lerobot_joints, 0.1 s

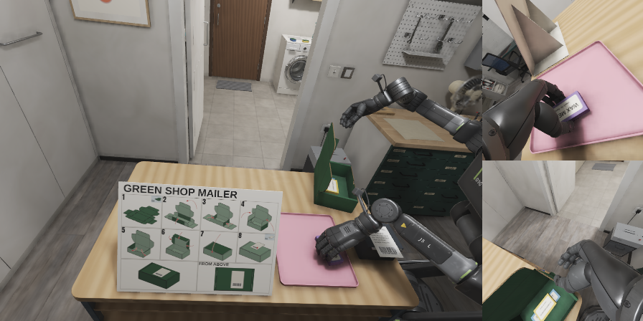R joints 103 43 -76 102 67 -93 135, 571 -177 1112, 41 51 -75, 44 -84 -33, 22, tips 15 29 125, 21 65 125, 4 65 125, -13 66 122, -28 68 110. L joints 76 51 -75 95 44 -78 74, 581 305 886, 1 -3 -100, -89 -46 0, 43, tips 16 -15 124, 21 -73 126, 4 -73 125, -13 -73 121, -28 -70 109. Torso joints 264. Base. Camera 804 836 1564, 15 -78 -61, -96 -27 10
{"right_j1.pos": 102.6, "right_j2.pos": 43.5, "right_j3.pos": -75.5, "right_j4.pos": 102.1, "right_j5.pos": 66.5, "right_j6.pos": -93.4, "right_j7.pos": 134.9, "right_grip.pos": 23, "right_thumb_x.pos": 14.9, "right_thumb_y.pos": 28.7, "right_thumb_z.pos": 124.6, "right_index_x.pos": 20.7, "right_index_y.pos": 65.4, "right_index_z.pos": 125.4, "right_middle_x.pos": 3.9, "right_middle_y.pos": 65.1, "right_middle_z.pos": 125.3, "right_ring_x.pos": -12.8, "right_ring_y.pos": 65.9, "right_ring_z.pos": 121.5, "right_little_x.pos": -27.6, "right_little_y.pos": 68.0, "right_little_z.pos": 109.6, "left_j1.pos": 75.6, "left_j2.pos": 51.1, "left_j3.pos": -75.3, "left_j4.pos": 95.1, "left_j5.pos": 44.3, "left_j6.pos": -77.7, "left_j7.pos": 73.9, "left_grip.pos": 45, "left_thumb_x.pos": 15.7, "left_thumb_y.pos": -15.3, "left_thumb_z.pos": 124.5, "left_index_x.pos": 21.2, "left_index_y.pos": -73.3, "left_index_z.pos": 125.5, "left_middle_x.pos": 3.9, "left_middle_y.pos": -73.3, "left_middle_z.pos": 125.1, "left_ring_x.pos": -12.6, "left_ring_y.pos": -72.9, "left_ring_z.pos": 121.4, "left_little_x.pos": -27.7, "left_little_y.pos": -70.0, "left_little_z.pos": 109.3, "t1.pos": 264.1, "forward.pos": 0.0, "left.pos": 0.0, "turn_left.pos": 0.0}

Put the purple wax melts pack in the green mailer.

{"right_j1.pos": 102.6, "right_j2.pos": 43.5, "right_j3.pos": -75.5, "right_j4.pos": 102.2, "right_j5.pos": 66.6, "right_j6.pos": -93.5, "right_j7.pos": 134.9, "right_grip.pos": 22, "right_thumb_x.pos": 15.0, "right_thumb_y.pos": 28.5, "right_thumb_z.pos": 124.6, "right_index_x.pos": 20.7, "right_index_y.pos": 64.8, "right_index_z.pos": 125.5, "right_middle_x.pos": 3.9, "right_middle_y.pos": 65.3, "right_middle_z.pos": 125.3, "right_ring_x.pos": -13.0, "right_ring_y.pos": 66.2, "right_ring_z.pos": 121.6, "right_little_x.pos": -27.6, "right_little_y.pos": 67.8, "right_little_z.pos": 109.5, "left_j1.pos": 79.0, "left_j2.pos": 51.4, "left_j3.pos": -73.7, "left_j4.pos": 96.7, "left_j5.pos": 47.2, "left_j6.pos": -81.7, "left_j7.pos": 71.9, "left_grip.pos": 29, "left_thumb_x.pos": 15.6, "left_thumb_y.pos": -28.4, "left_thumb_z.pos": 122.6, "left_index_x.pos": 21.1, "left_index_y.pos": -66.1, "left_index_z.pos": 124.4, "left_middle_x.pos": 4.1, "left_middle_y.pos": -69.2, "left_middle_z.pos": 124.2, "left_ring_x.pos": -12.5, "left_ring_y.pos": -71.4, "left_ring_z.pos": 121.3, "left_little_x.pos": -27.6, "left_little_y.pos": -69.5, "left_little_z.pos": 109.3, "t1.pos": 263.6, "forward.pos": 0.1, "left.pos": -0.1, "turn_left.pos": 0.0}
